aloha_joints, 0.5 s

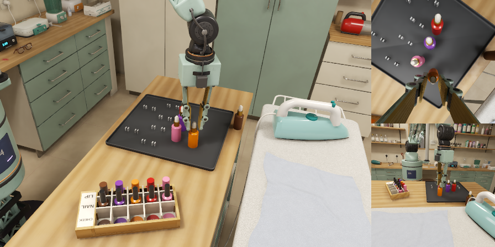R joints -22 41 103 0 36 -95, 744 284 109, -1 0 -100, 89 45 -1, 32. Torso joints 148. Camera 956 -569 729, -22 78 -58, 95 30 4
[-0.378, 0.720, 1.805, 0.002, 0.625, -1.659, 0.18, 0.148]

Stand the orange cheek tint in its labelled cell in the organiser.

[-0.378, 0.735, 1.812, 0.002, 0.599, -1.660, 0.18, 0.148]
